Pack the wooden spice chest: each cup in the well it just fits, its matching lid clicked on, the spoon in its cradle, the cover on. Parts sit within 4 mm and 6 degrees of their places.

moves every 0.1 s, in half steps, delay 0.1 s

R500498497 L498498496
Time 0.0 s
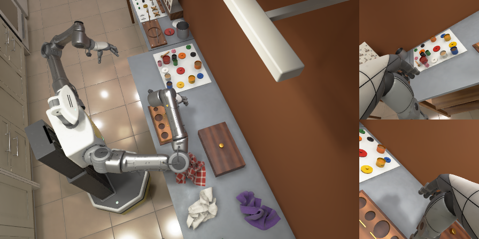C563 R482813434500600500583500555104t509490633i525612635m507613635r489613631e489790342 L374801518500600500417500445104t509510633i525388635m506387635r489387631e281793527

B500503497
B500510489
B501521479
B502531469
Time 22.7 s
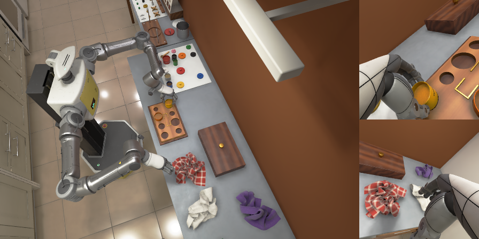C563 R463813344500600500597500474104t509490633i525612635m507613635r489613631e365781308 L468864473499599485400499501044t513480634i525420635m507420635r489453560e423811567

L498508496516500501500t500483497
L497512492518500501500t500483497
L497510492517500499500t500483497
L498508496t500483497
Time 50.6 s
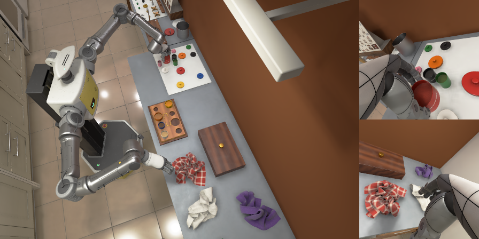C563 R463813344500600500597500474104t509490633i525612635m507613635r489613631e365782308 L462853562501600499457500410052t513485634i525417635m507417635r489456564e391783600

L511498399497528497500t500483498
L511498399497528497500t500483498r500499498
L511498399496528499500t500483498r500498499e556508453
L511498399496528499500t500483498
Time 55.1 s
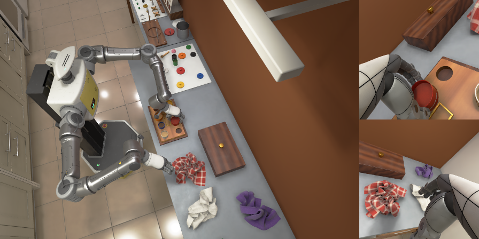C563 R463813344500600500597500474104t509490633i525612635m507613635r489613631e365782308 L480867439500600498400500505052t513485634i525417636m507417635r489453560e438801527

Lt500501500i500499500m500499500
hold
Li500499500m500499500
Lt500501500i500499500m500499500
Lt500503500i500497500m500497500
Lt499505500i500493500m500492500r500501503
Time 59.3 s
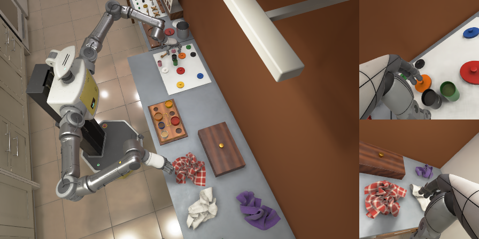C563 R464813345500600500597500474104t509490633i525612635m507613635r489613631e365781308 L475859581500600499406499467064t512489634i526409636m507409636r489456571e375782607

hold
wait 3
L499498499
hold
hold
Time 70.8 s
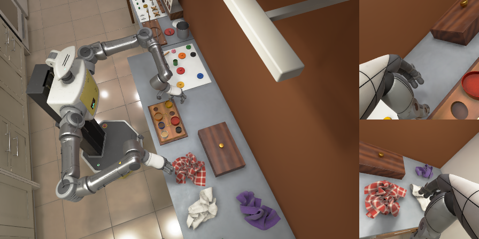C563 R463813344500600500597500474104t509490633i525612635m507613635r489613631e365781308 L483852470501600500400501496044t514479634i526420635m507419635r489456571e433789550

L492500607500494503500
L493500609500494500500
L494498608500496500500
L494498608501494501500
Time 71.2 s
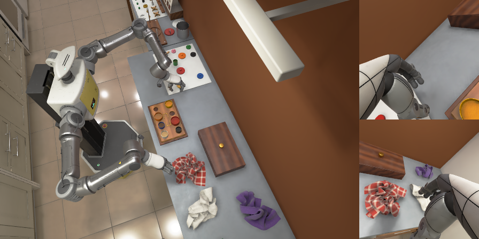C563 R463813344500600500597500474104t509490633i525612635m507613635r489613631e365781308 L481852493500600499400500492044t514479634i526420635m507419635r489456571e423787569

L494498608501494501500
L494500608500494500500
L494498608500494500500
L494498608
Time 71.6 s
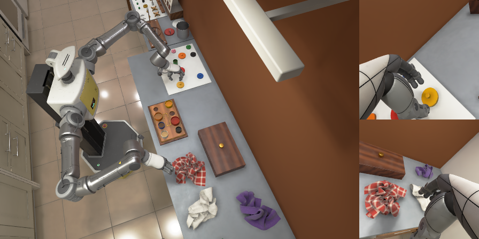C563 R463813344500600500597500474104t509490633i525612635m507613635r489613631e365781308 L480852516500600500401500488044t514479634i526420635m507419635r489456571e410785585

L492498607500494500500
L492500607500494500500
L494500608500494500500
L494500608500494500500
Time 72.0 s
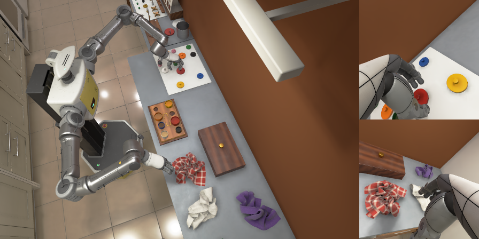C563 R463813344500600500597500474104t509490633i525612635m507613635r489613631e365781308 L479852537500600500401500485044t514479634i526420635m507419635r489456571e396783597

L492500607500494500500
L493504599500494500500
L494512589500494500500
L494526560
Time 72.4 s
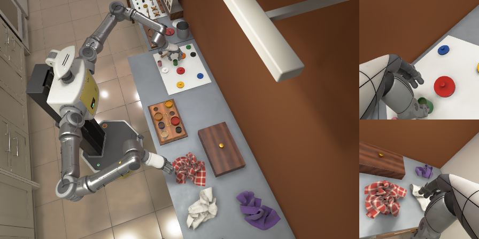C563 R463813344500600500597500474104t509490633i525612635m507613635r489613631e365781308 L478853562500600500402500480044t514479634i526420635m507419635r489456571e383781604

L496532529
L498522509
L499506501
hold
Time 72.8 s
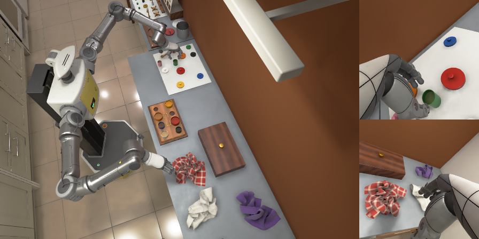C563 R464813345500600500597500474104t509490633i525612635m507613635r489613631e365781308 L477858568500600500402500479044t514479634i526420635m507419635r489456571e380782605

hold
hold
L499498499
L498498496
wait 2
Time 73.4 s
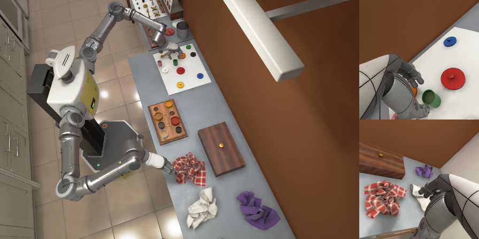C563 R463813345500600500597500474104t509490633i525612635m507613635r489613631e365781308 L477858568500600500402500479044t514479634i526420635m507419635r489456571e380782605

hold
L500514500
L500528500
L500536500
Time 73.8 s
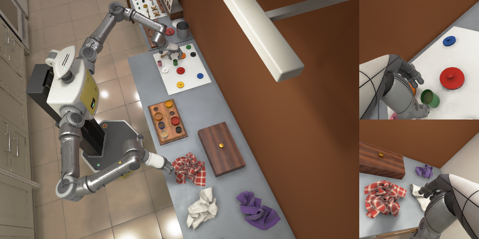C563 R463813344500600500597500474104t509490633i525612635m507613635r489613631e365781308 L477860568500600500402500479044t514479634i526420635m507419635r489456571e380783605

L499534501
L499528501
L497518500
L497508500
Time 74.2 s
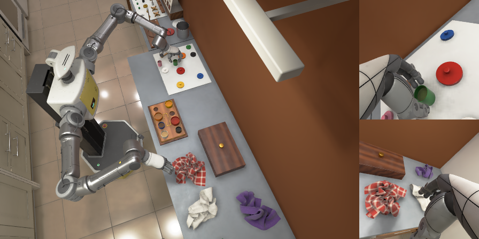C563 R463813345500600500597500474104t509490633i525612635m507613635r489613631e365781308 L478867568500600500402500479044t514479634i526420635m507419635r489456571e382786605

hold
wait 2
Lt501497500i500503500m500504500
L497498500500498500500t501495500i500505500m500505500
Lm500505500
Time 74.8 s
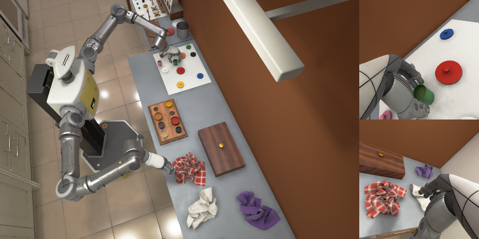C563 R463813344500600500597500474104t509490633i525612635m507613635r489613631e365781308 L477868568500600500402500479043t514479634i526420635m507420635r489456571e382787605

Lt501496500i500505500m500505500
Lt501497500i500505500m500505500
Lt501497500i500505500m500505500
Lt500501500i500499500m500505500
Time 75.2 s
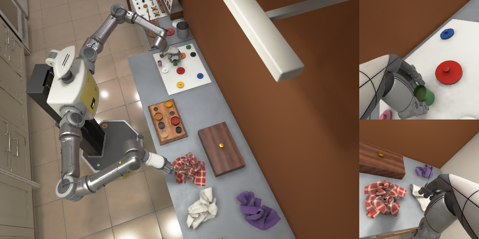C563 R463813344500600500597500474104t509490633i525612635m507613635r489613631e365781308 L477868568500600500402500478032t514474634i526426635m507426635r489456571e382787605

Lt500497499i500501499m500501499
Lt501490498i499504499m500503498r500500498
L499494499t501487498i499506499m500504498r500500497
L499474499t501491498i499505499r500500497
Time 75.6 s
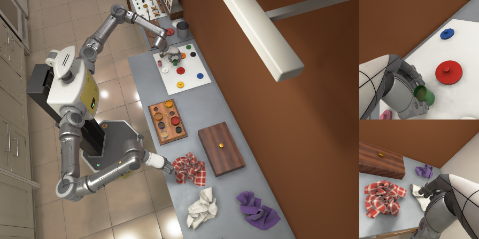C563 R463813344500600500597500474104t509490633i525612635m507613635r489613631e365781308 L477868568500600500402500478030t515473634i526427635m507428635r489456570e382787605

L498450496500502500500t500490498i499506499r500500497
L497430476500504500500t500491498r500500497
L496428451500504500500t500490498r500500497e510472492
L493450421497506500500t501489497m500505498r500499497
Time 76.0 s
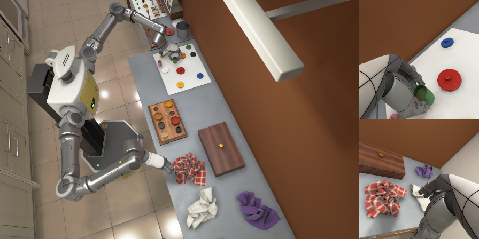C563 R463813345500600500597500474104t509490633i525612635m507613635r489613631e365781308 L477857564500600500402500480029t515473634i525428636m507428635r489456566e381783605

L494478400496506502500t501487497i499507498m500506498r500499497
L495492393496506502500t501486497i499508498m500507498r500499497
L495496393496508499500t501486497r500499497
L493498394496508499500t501486497
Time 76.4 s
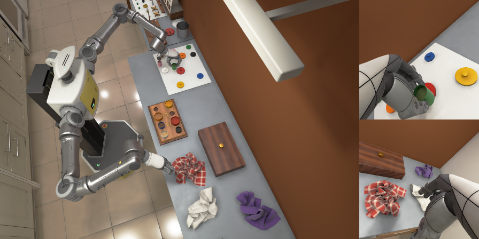C563 R464813344500600500597500474104t509490633i525612635m507613635r489613631e365781308 L477852542500600497401499485029t515473634i525428635m507429635r489455562e389782601

L492498393494508500500t501486497r500499498
L491498391494508500500t501486497r500499499e562512456
L492500393496508499500t501486497e565510446
Re509504502 L493498391496508499500t501486497
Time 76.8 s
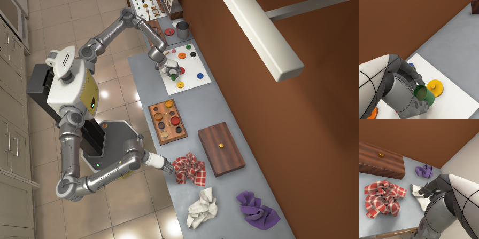C563 R463813344500600500597500474104t509490633i525612635m507613635r489613631e365781308 L476852519500600494400499491029t515473634i525428635m507429635r489454560e401785593

L493498391496508502500t501486497
L493496394496506499500t501486497
L492498396496506499500t500486497
L492498393496508499500t500486497
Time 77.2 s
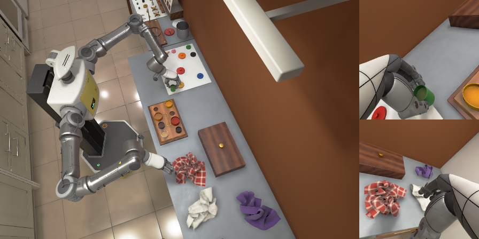C563 R463813344500600500597500474104t509490633i525612635m507613635r489613631e365781308 L475852494500600491400499496029t515473634i525428635m507429635r489454560e415787580

L492498393496508499500t500486497
L492498393496508499500t500485497
L494502397496508499500t500485497
L493514410496506499500t500486497
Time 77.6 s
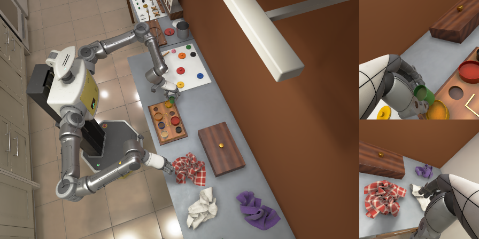C563 R463813344500600500597500474104t509490633i525612635m507613635r489613631e365781308 L474852470499599488400499502028t515473634i525428635m507429635r489454560e427790564

L492528425496506499500t500486496
L495536455496504499500t500486496
L496538483t500486496
L496524499t500486497
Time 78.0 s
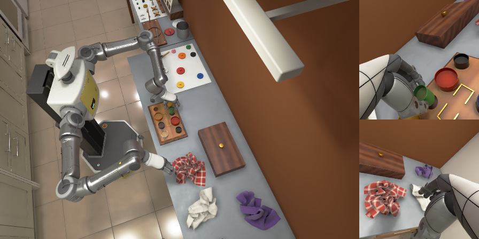C563 R463813344500600500597500474104t509490633i525612635m507613635r489613631e365781308 L473859456499599486400499505028t515473634i525428635m507429635r489454560e433795550

L497506503t500486497
Lt500486497
Lt500486497
Lt500486497
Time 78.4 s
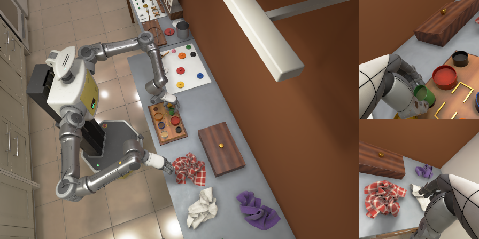C563 R463813344500600500597500474104t509490633i525612635m507613635r489613631e365781308 L473861456499599486400500505029t515473634i525428635m507429635r489454560e433797550

Lt500486497
L499500504t500486497
Lt500486497
L497498503t500486497
Lt500486497
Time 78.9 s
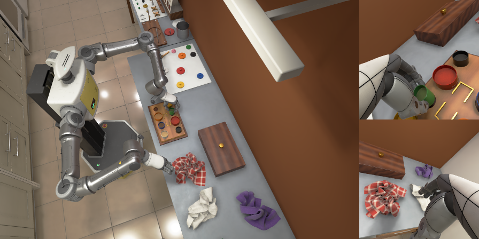C563 R463813344500600500597500474104t509490633i525612635m507613635r489613631e365781308 L473861456499599486400500505029t515473634i525428635m507429635r489454560e433797550

Lt500486497
Lt500486497
L499502504497500500500t500486497m499506498
L500508506494500500500t500486497
L500510506494500500500t500486497
L499508504t500486497
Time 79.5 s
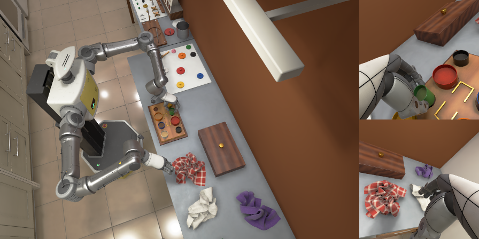C563 R463813344500600500597500474104t509490633i525612635m507613635r489613631e365781308 L474863456499599483400500505028t515473634i525428635m506429635r489454560e432798551

L499504504t500486497
L499502504t500486496
L497502503503500500500t500486496
L497506497511500499500t500486496
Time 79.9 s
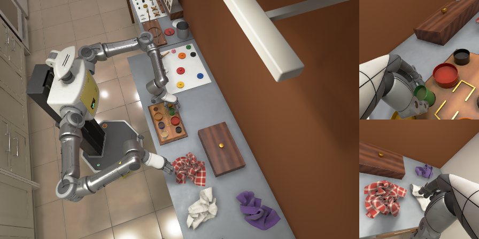C563 R463813344500600500597500474104t509490633i525612635m507613635r489613631e365781308 L474864457499599483400500505028t515473634i525428635m506429635r489454560e432799552

L497510494517500499500t499486497
L497510492518500498500t499486497
L497508494514500499500t499486497
L499506499t499486497
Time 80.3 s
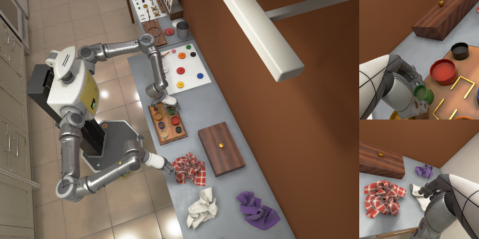C563 R463813344500600500597500474104t509490633i525612635m507613635r489613631e365781308 L474866456499600494400500505028t515473634i525428635m506429635r489454560e434798546

L499502501501500499500t499486497
Lt499486497
Lt499486497
Lt499486497
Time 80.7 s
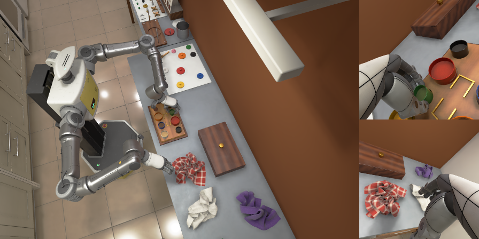C563 R463813344500600500597500474104t509490633i525612635m507613635r489613631e365781308 L474867456500600496400500505028t515473634i525428635m506429635r489454560e435798544

Lt499486496
Lt499493498i500504499m500503499
L497500503500498500500t500499500i500500501m500501500
Lt500501500i500499500m500499500
L499498501500498500500
